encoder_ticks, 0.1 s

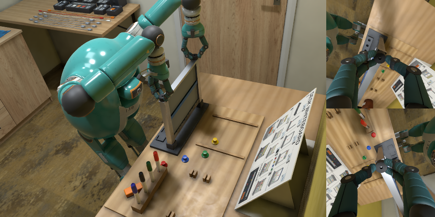R joints 134 65 -74 106 123 -102 -86, 400 -125 303, -1 -1 -100, -94 34 1, 16, tips 0 -18 145, 12 15 146, -12 17 147. L joints 145 73 -91 109 -53 95 88, 397 162 303, 0 -1 -100, 93 37 -1, 17, tips 0 18 145, 12 -17 146, -12 -15 146. Torso joints 431. Base. Camera 901 -824 980, -45 61 -65, 86 48 -14
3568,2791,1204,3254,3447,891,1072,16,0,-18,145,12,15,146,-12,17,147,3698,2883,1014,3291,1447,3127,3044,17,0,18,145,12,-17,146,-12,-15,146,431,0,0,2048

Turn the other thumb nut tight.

3596,2798,1162,3252,3462,913,1379,1,0,3,135,12,-1,140,-12,-1,140,3646,2883,1079,3289,1433,3150,2736,2,0,-1,137,12,-2,140,-12,1,139,432,0,0,2048
